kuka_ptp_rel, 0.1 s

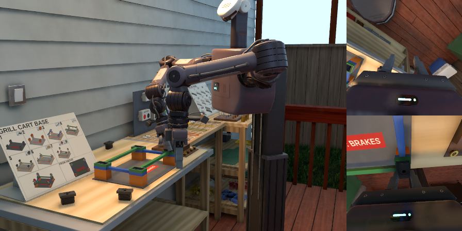R joints 95 68 -121 126 -64 6 9, 285 -217 99, -25 24 -94, -70 -71 0, 31. L joints 116 62 -123 111 -77 8 122, 438 304 196, 0 0 -100, 25 97 0, 52. Torso joints 800. Base. Camera 837 1401 564, -32 -93 -18, -94 33 0

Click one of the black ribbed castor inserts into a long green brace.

R: PTP_REL {A1 -0.49, A2 -0.42, A3 -0.12, A4 -0.65, A5 0.47, A6 -0.10, A7 -0.30}
R: GRIP(23.4)
L: PTP_REL {A1 -0.08, A2 -0.22, A3 0.00, A4 -0.25, A5 0.04, A6 0.10, A7 -0.04}
